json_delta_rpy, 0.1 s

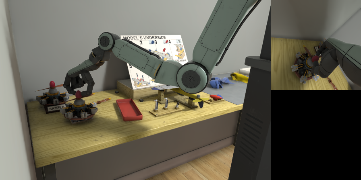R 423 478 901, -1 5 -100, 47 88 4, 8, tips 20 37 128, 24 75 130, 8 54 76, -13 51 68. Camera -414 446 1196, 92 -23 -31, -24 -97 2

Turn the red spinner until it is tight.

{"arm": {"position": {"x": 0.0, "y": -0.5, "z": 0.2}, "rotation": {"roll": 0.3, "pitch": 0.1, "yaw": -6.4}, "grip": 0.00}}
